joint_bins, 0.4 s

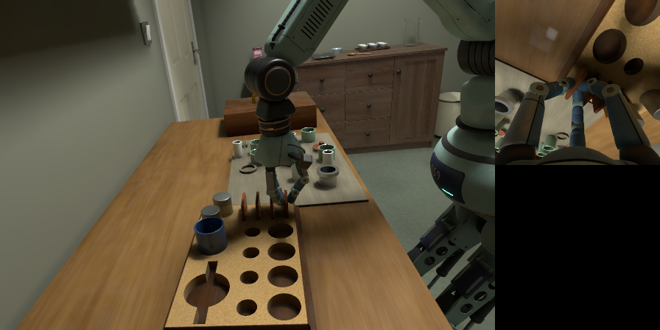R joints -18 34 95 -4 45 22, 476 160 70, -4 -1 -100, 100 -3 -4, 3, tips 0 -13 146, 6 5 145, -6 4 146. Torso joints 255. Base. Camera 520 782 437, 3 -91 -41, -99 1 -11

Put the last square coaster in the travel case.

128 128 128 128 128 128 18 128 122 130 133 131 130 123 132 130 128 128 128 128
